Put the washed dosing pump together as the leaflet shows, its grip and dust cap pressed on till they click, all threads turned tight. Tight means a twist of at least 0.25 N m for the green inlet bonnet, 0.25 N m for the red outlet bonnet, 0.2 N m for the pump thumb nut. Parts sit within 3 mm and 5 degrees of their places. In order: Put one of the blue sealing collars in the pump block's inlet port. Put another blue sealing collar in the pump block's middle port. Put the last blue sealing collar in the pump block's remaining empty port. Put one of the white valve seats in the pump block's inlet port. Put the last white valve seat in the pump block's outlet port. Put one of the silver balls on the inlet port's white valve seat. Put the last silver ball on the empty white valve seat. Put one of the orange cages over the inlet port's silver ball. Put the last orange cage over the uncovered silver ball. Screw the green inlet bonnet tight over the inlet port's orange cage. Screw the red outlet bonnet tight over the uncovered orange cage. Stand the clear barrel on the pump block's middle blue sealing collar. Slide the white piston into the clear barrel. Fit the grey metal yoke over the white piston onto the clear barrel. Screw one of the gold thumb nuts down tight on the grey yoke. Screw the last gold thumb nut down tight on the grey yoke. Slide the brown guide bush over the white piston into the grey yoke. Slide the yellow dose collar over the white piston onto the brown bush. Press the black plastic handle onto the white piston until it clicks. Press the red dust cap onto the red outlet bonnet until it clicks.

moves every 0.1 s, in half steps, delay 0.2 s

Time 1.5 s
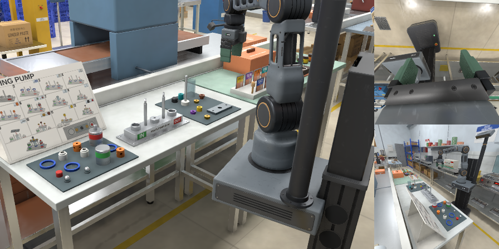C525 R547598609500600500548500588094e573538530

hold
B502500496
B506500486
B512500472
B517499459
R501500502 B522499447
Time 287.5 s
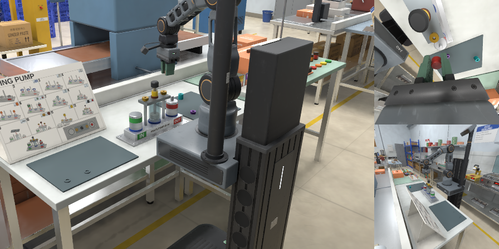C525 R489630642500600500444500583021e529538583

R504568505
R501542502
R500520500
R500506500
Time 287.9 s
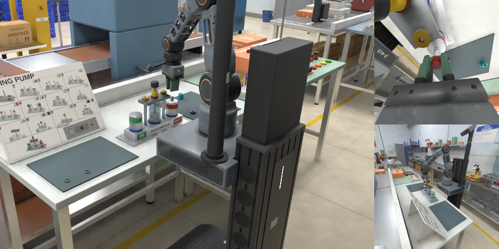C525 R491648645500600500445500584021e524540592

hold
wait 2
R500504500
R500508500
R500510500
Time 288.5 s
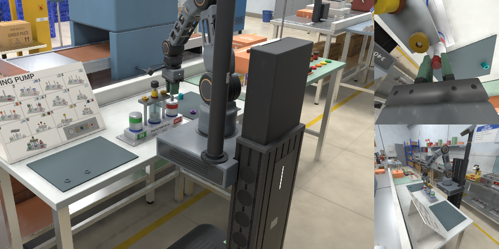C525 R491649645500600500445500584021e523540593

R500510500
R500512500
R500514500
R500516500
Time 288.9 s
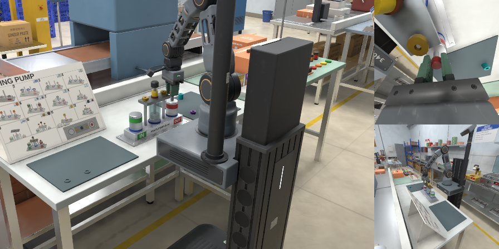C525 R491651645500600500445500584021e522541595

R500522500
R500520500
R500514500
R500518500
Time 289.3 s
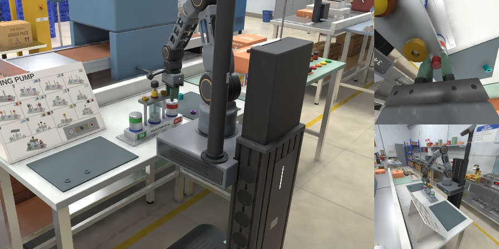C525 R491654645500600500445500584021e521542597

R500524500
hold
hold
hold
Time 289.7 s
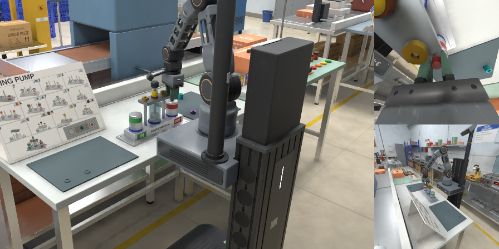C525 R491655645500600501445499583021e521542597

R500516500
R500510500
R500504500
R500500500
R500498500
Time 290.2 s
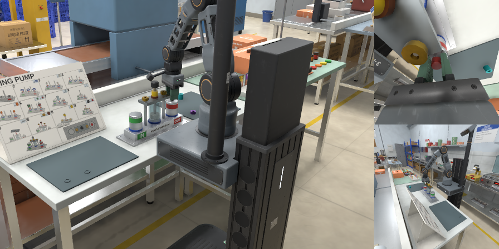C525 R491655645500600501445500584021e521542597

hold
hold
R500500500
R500500500500500500510
R500500500500500500508
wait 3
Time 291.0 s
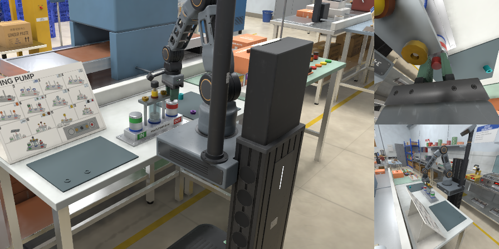C525 R491655645500600501445499584021e521542597

hold
hold
hold
R500482500
R500458500
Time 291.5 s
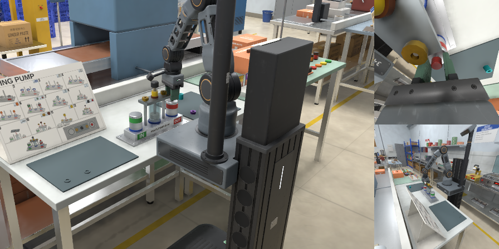C525 R491655645500600501445500584029e521542597

R501426502
R506402508500500500540
R522390526499500498540
R537398542499502498540
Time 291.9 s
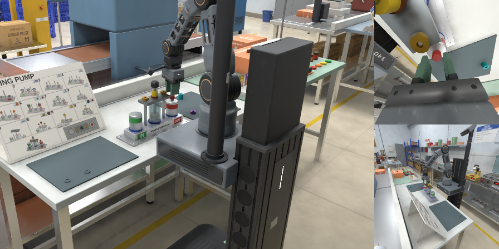C525 R491643645500600501445499584029e527539588

R547426554500500500540
R550454555500500500540
R536482538499500498540
R515496519499500498536
